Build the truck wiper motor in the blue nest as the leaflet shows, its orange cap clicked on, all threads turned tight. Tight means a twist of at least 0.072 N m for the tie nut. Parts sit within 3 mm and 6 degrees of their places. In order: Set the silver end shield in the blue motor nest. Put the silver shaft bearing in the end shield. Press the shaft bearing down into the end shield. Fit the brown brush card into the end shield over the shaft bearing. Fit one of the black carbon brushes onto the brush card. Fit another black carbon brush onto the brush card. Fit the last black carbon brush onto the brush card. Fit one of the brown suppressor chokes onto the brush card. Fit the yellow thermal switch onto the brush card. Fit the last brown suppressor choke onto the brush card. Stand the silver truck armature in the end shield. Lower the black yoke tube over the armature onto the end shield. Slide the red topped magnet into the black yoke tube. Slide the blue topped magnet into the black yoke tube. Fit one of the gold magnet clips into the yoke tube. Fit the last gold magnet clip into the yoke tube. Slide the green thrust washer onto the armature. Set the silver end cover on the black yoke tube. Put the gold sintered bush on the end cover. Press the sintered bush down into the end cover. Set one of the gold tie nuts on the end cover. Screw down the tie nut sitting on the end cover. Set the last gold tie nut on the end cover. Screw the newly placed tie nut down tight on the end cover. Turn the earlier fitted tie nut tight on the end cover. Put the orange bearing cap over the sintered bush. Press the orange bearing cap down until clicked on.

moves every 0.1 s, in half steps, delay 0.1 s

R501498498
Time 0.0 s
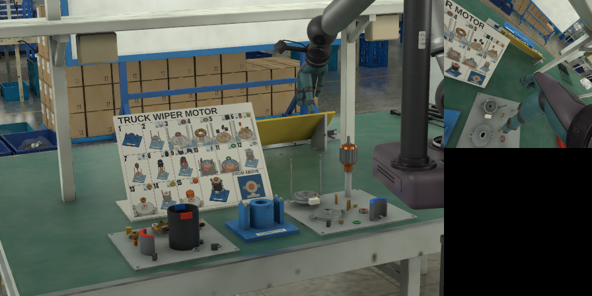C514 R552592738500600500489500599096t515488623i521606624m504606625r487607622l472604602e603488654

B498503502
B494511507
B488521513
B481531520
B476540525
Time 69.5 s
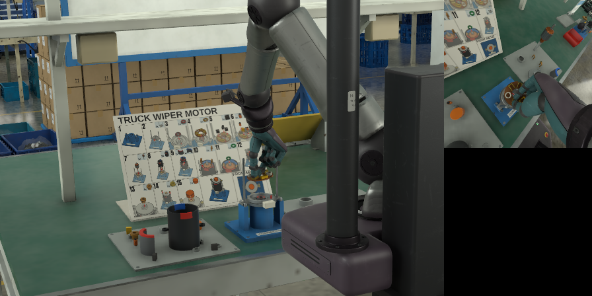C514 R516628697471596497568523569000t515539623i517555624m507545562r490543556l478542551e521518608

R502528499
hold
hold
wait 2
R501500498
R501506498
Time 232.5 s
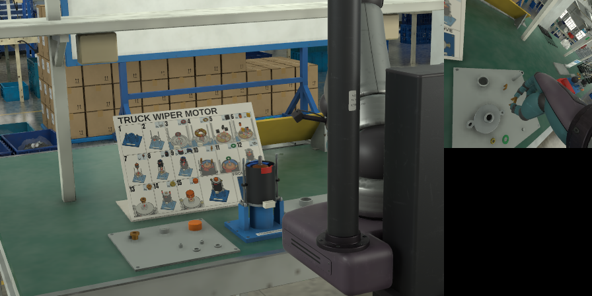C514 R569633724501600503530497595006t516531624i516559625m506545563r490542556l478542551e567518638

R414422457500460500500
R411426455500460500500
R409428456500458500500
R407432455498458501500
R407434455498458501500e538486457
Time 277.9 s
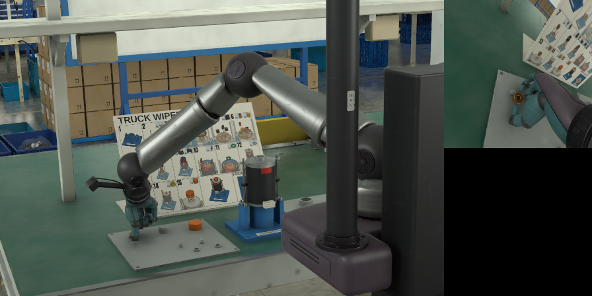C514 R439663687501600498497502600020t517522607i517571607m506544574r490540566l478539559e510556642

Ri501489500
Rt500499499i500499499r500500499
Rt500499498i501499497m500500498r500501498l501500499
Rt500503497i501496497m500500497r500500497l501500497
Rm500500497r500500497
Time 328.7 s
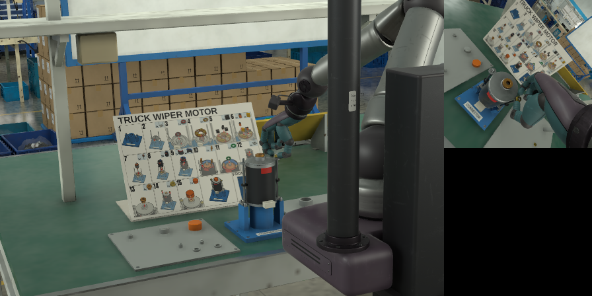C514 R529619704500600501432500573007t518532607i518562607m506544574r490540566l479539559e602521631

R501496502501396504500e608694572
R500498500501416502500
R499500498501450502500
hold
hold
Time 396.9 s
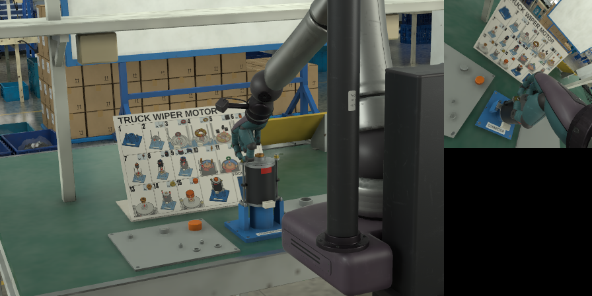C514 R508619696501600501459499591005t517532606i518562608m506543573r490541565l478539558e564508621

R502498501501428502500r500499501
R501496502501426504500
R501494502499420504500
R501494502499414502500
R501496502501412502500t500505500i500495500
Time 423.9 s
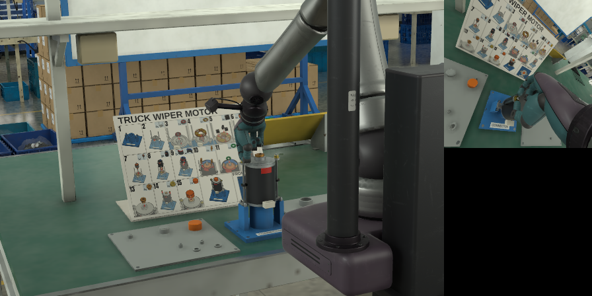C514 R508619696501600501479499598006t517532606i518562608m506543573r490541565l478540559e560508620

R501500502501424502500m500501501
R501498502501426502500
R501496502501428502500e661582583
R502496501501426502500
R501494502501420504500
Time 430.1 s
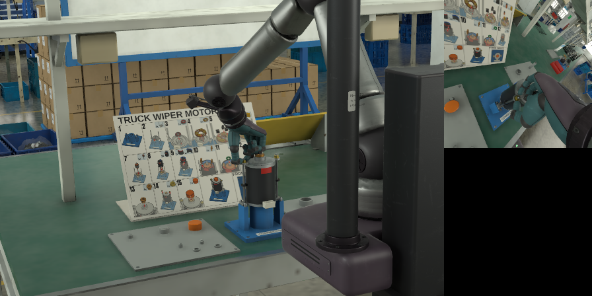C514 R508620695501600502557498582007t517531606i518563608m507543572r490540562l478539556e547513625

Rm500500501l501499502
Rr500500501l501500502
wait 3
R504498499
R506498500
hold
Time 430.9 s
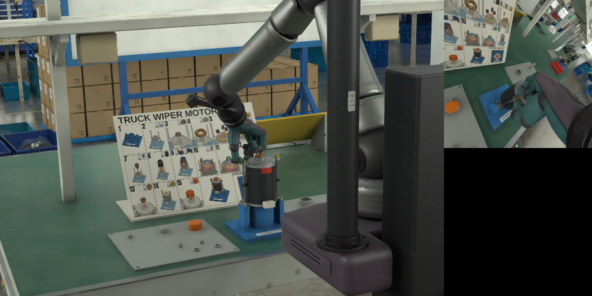C514 R508619695501600502557498582007t517531606i518563608m507543574r490540566l479539559e547513625

hold
hold
R504500499500464500500
R504498501500428500500
R504496501500402500500e561474473
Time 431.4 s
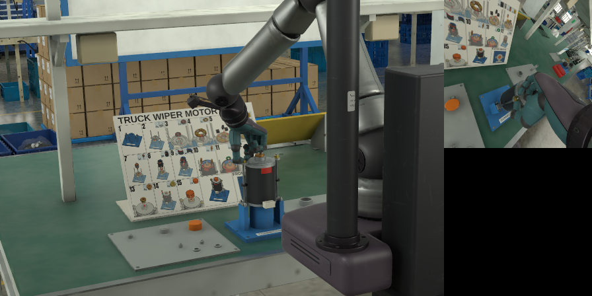C514 R508620696501600502547498588007t517531606i518563608m507543574r490540566l479539559e548512624

R504498501500396500500
R502500501500398500500
R502500499498402501500
R500498500499410502500
R502498501501418502500
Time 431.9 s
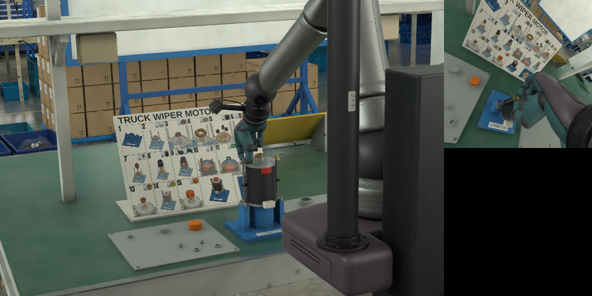C514 R509620696501600501471500596007t517531606i518563608m507543574r490540566l479539559e561508621

R503498503501428504500e634542566
R503496503501450504500
R502496501501474504500
hold
Rt500504501i501495500
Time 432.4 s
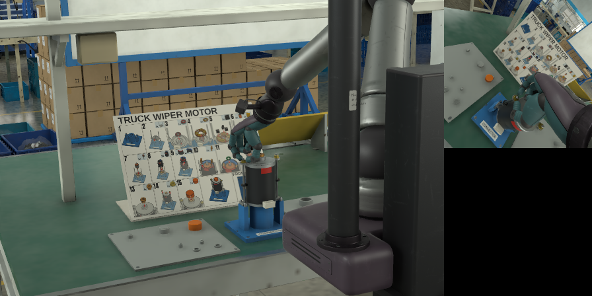C514 R509620696499600502435498576007t517531606i518563608m507543574r490540566l479539559e583515631

R499502498
Rt500504500i501495500
Ri500499500
Rt500500499
Rt501507495i501490494m500500499r500500499l500500499
Rt503517489i504481487m500500497r500500497l500500497
Rt504524482i507474478
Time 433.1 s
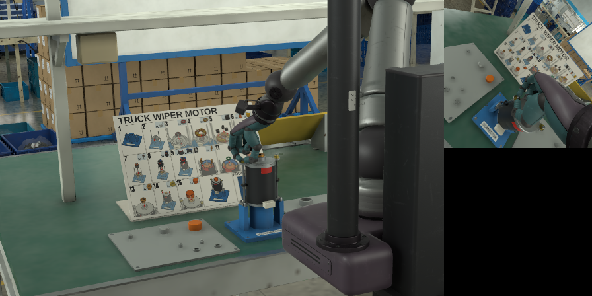C514 R508620696499600501435498576000t517536605i518558608m507543574r490540566l479539559e583515631

R503498497500502500500m500500497r500500497l501500497
R503500497500518500500t504526482i507473478m500500497r500500497
R503500497500538500500m500500497r500500497l501501498
R503500497499552498500m500500497r500500497l500500498
R503500497500556500500i507472477m500500497r500500497l500500498
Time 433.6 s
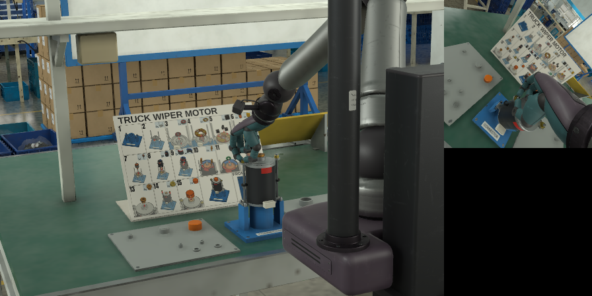C514 R508620696499600501443498582000t517537606i518559608m507544568r490540561l479540555e576512628

R503500497502554499500
R503498497502552499500m500500497r500501498l500501498e439494473
R503498497502550499500
R503500497500548500500
R503500497500548500500t505524481m500501499r499501499l500501499
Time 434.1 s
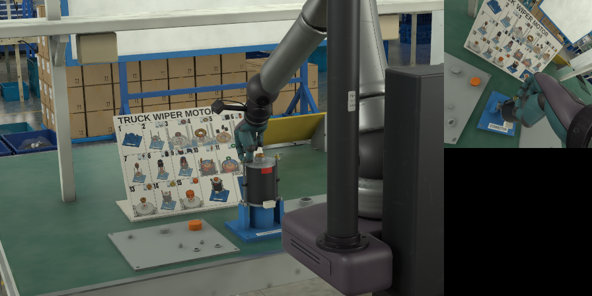C514 R509620696500600502480498598000t517537606i518559608m507544564r491540557l479541552e559508619

R501500498500548500500
R501500498500548500500
R503500497500546500500t504522485i506474480m500501499r500502499l500501499
R503500497500546500500t504519487i506476482
R503500497500546500500t505522484i507474479
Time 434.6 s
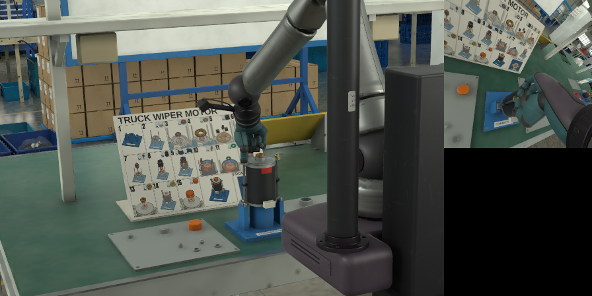C514 R509620696500600502517498599000t517537606i518559609m507545563r490542556l478542551e552509619

R503500497499532498500t505525481i507472476
hold
hold
R501500498500502500500
hold
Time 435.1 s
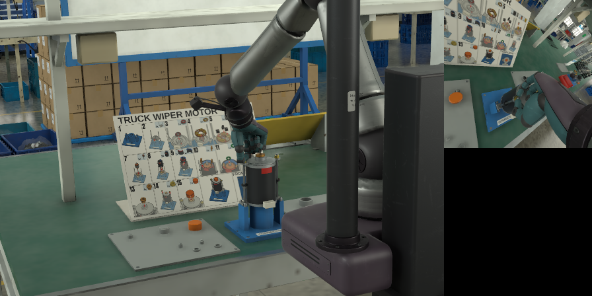C514 R509620696501600502537498593000t517537606i518558609m507545562r490543556l478542550e549511621

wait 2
Rt503515491i504482488
R504500499t500501499i500498499
Rt500498500i500502500
Rt500496500i500504500
Rt500495501i499505500
Rt500496500
R502498499i499503500
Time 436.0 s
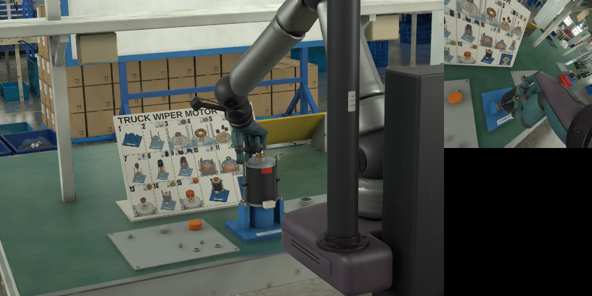C514 R509620695501600502538498593005t517533606i518561608m507545562r490543556l478542550e548511621

hold
Ri500502500
R502496499i500500501
Ri500499500m500500501r500500501l500499501
Rm500499503r500498502l500498502
Rm500499506r500498504l500499503
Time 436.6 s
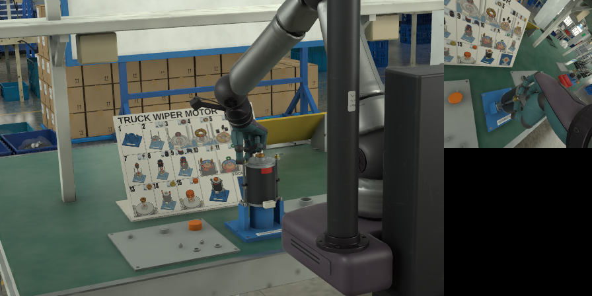C514 R509620696501600502538498593008t517531606i517564609m507545563r490543556l478542551e548511621

Rm500500506r500499503l501498504
Rt501500500i500499499m500500506r500499506l501499505
Rm499499505
Rt501500501m499499504r500500504l500500503
Rm500500502r500500502
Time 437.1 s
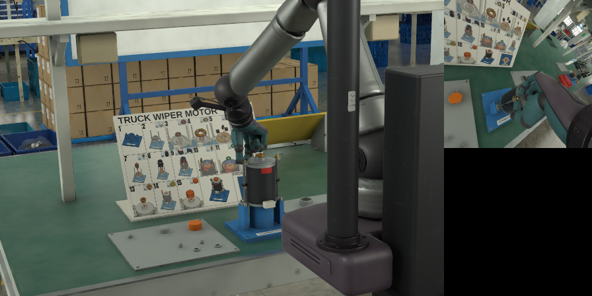C514 R509620696501600502538498593007t517531606i518563608m506544572r490540564l478540557e549511621

R502498499499480502500m500500502r500500502l500500502
R502496499499440502500
R504496501500408500500
R504496499502398499500
R502498499500402500500e573494511
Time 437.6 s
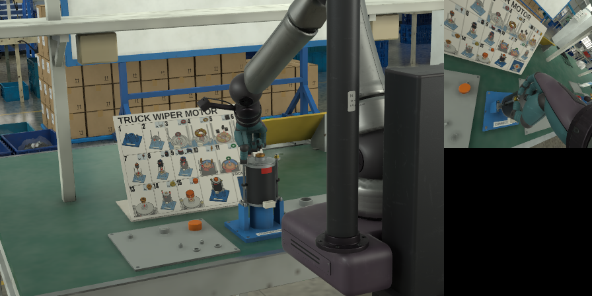C514 R509619696501600501501499600007t518531607i518563608m506543574r490540566l478540559e553509619

R500500500499410502500
R502498501501418502500
R502498501501424502500e624536562
R501496502501434502500
R501496502501456504500
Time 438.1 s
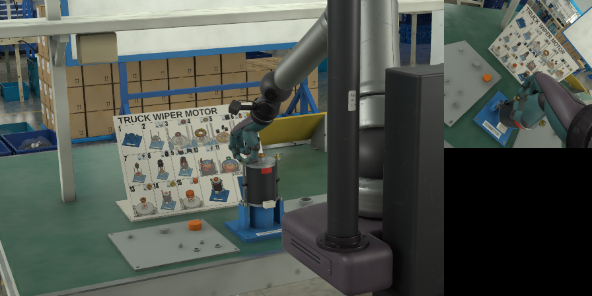C514 R508620696500600501440499580007t518531607i518563608m506543574r490540566l478540559e574511626

R502498501
hold
R501502498500498500500t500505500i501495500
hold
Ri501495500
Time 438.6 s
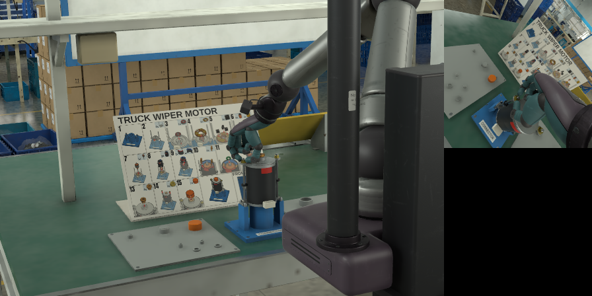C514 R508620696499600501429498570003t518534607i518560608m506543574r490540566l478540559e586516633

Ri500495500
Rt500499500i499500500
Rt501508494i502489494m500500498r500500499l501500499
R501500498t503519486i505480485m500500497r500500497l501500497
Rt504525481i507475479m500500497
Ri506475479m500500497r500500497l501500497
R501498498500502500500i506475480m500500497r500500497
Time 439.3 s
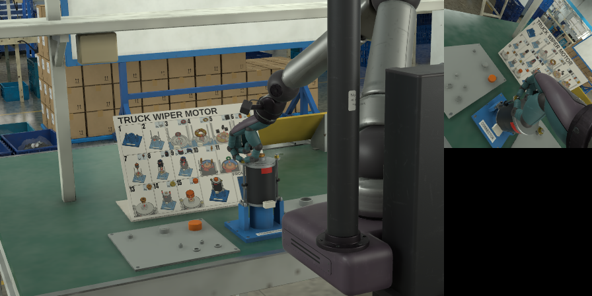C514 R508620696499600501429498570000t518536606i518558608m506543571r490540563l479540557e586516633

R501500498500504500500t503523484i506476483m500500497r500500497l500500498
R501500498500506500500t502519487i504479486m500500497r500500497l500500498
R501500498500506500500t502515490i504483489m500500497l500500498
R501500498500506500500m500500497r500501497l500501498
R501500498500508500500t502518488i504480486m500500497l500501498
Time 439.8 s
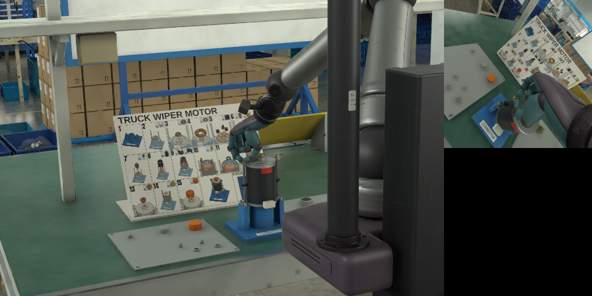C514 R508620696499600501431498573000t517536607i518558609m506544566r491540559l479540553e584515632

R501502498500522500500t503521485i505478483
R503502497500534500500t504524483i506476481m500501498r499501499l500501499
R503500495500544500500t504526481i506474479
R503500495500546500500t505527479i506473477m500501499r500501499
R503500497500548500500r500502499
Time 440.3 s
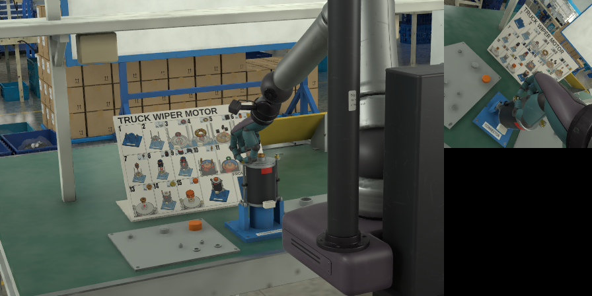C514 R508620696499600501448499586000t516536606i519558609m506544563r490541557l478541551e571510625

R503500497502548499500
R503500497502548499500
R503500497502548499500
R503500497500548500500
R503500497500546500500
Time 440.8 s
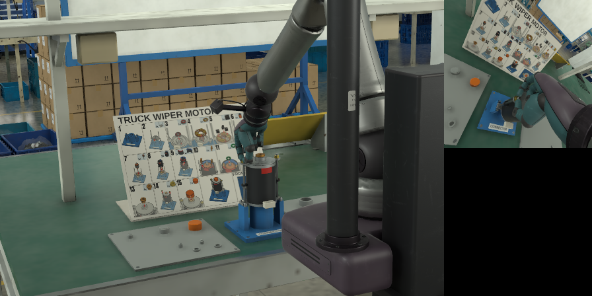C514 R508620696499600502482498598000t516536607i519558609m506545563r490543556l478542551e553507615

R503500497500532500500
hold
hold
hold
Rt505520486i504479485
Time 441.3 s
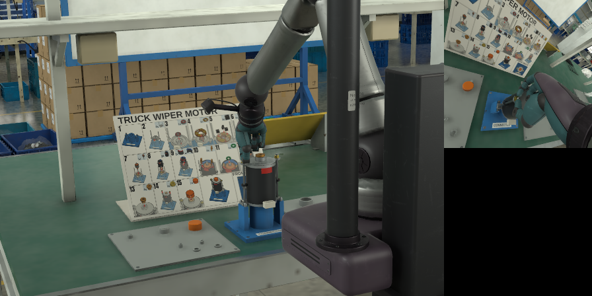C514 R508620696500600502499498600000t516536607i519558609m506545563r490543556l478542551e547508613

Rt501506497i501493497
Rt500499500i500501500
Rt500496500i500504500
Rt500494500i499506500m500500501
Rt501495500i499505500m500499505r500499502l500499504
Rt501498500i499502499m500498507r500498506l500499503
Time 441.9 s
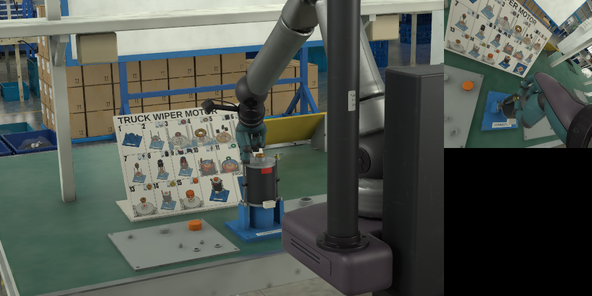C514 R509620696500600502500498600006t516533607i519562609m506545563r490543556l478542551e547508613

Rt501500500i500500499m500499507r500499504l501498506
Ri500499500m500500506r500497504l501499504
R502496499i500499500r500498504l500500503
R502494499m500500503l500500502
hold
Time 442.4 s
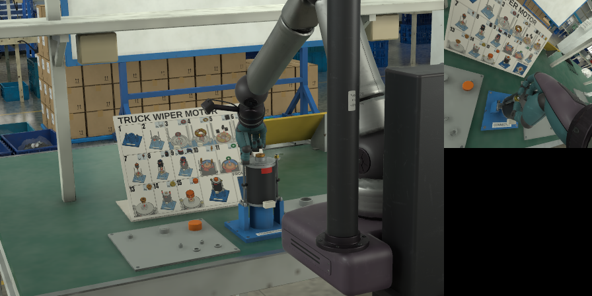C514 R509620696500600502500498600007t517531606i518563608m506543573r490539563l478540558e547508613

Rr500501502
hold
hold
R504498499500472500500
R504498499500448500500
R504498501500452500500
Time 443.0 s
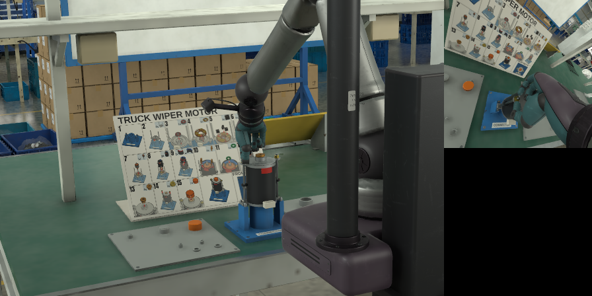C514 R508620696500600502495498600007t517531606i518563608m506543574r490540566l478539559e548508614

R502500501
hold
R499502498t501505500i501495500
hold
Ri500495500
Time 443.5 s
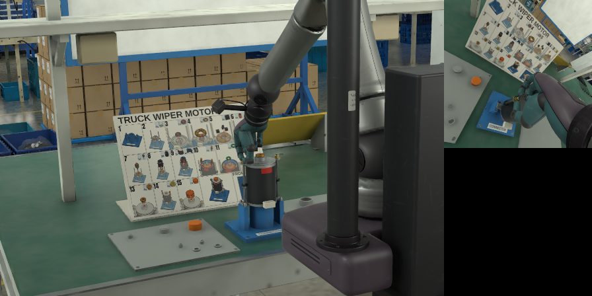C514 R509620696500600502474498597005t517532607i518562608m506543574r490540566l478539559e553507616

Rt500502500i500495500
Rt500497499i500499499
Rt501508494i502489493m500500498r500500499l501500499
Rt503519487i505481485m500500497r500500497l501500497
Rt504525483i507475479m500500497
Ri506475479m500500497r500500497l500500497
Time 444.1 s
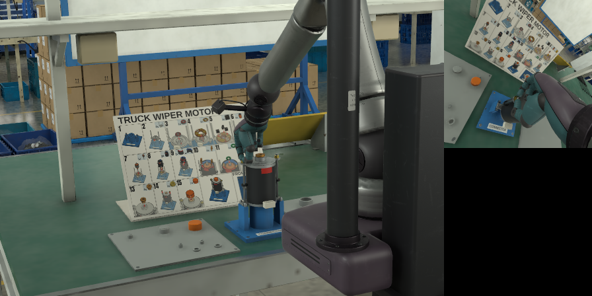C514 R509620696500600501475499597000t518536605i518557608m506543572r490540565l479539558e553507616

R503500497500506500500t504526481i507473478m500500497r500500497
R503500497500514500500t503523484i506475481m500500497r500500497l500501498
R501500498500526500500t502518488i505478485m500500497r500500497l501501498
R503500497500536500500t503521486i505476482m500500497r500501497l500501498
R503500497500544500500t504523483i506475479m500500497l500501498e469506494
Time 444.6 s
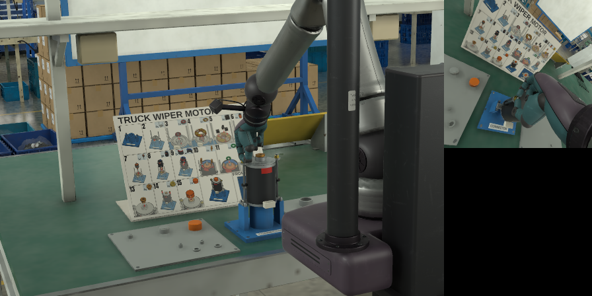C514 R509620696500600502482498598000t517537606i518558609m506543568r490540560l479540554e551507614

R503502497500548500500t505526480i507474477m500500497r500501498l500501498
R503502497500548500500m500501498
R503502497500548500500r499501499
R503502497500548500500m500501499
R503502497500548500500
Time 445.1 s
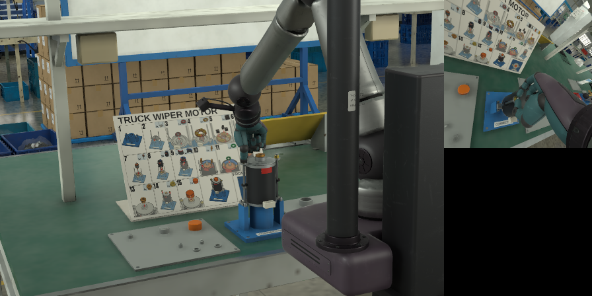C514 R508620696500600502516498599000t517537606i518557608m506544564r490541557l479542551e544509613

R503502497500548500500m500501499r500501499
R503502497500546500500
R503502497499534498500
hold
hold
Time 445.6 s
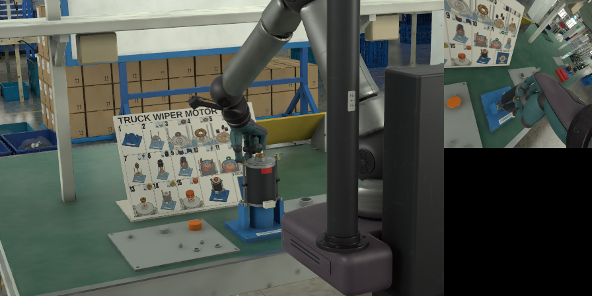C514 R508620696501600502548498588000t516537606i518558609m506545562r490542556l478542551e538511615

hold
Rt505520486i505478484
Rt502508496i502491496
R503502497t500499500i500501500
Rt499497500i499503500
Rt500494501i499506500
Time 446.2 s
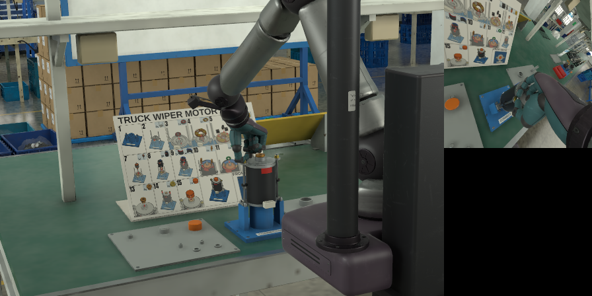C514 R509620695502600502550498586000t516536606i519557609m506545562r490542556l478542551e538512615

Rt501494501i499506499m500499505r500500503l500499501
Rt501497500m500498507r500499504l500498505
Rt501500500i500501500m500498507r500500505l500499504
Ri500499500m500500506r500500504l500499502
R504496499m500500505r500500503l500500502
